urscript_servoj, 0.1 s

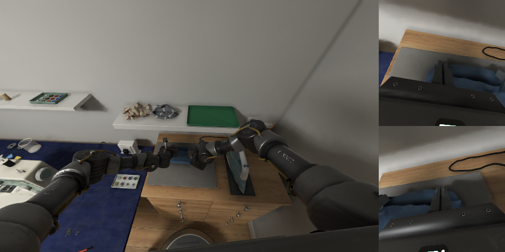R joints 69 7 -128 77 -22 -64 -30, 628 -98 926, 81 -6 -58, -8 -100 0, 2. L joints 57 15 -110 73 7 -48 -85, 654 61 927, 79 -18 -58, -22 -98 -1, 2. Torso joints 947. Base. Head -5 45. Camera 131 -7 1645, 70 -6 -71, -9 -100 0
servoj([1.2036, 0.1255, -2.2285, 1.3468, -0.3813, -1.1112, -0.5297]) # right
rq_move(251) # right
servoj([1.0007, 0.2626, -1.9130, 1.2727, 0.1255, -0.8332, -1.4818]) # left
rq_move(250) # left
set_torso([0.947])
set_base([0.000, 0.000, 0.0000])
set_head([-0.0874, 0.7871])

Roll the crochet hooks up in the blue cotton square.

servoj([1.2086, 0.1366, -2.2112, 1.3898, -0.4011, -1.1500, -0.5247]) # right
rq_move(248) # right
servoj([1.0102, 0.2791, -1.9233, 1.3236, 0.1444, -0.8671, -1.4915]) # left
rq_move(248) # left
set_base([0.000, 0.000, 0.0003])
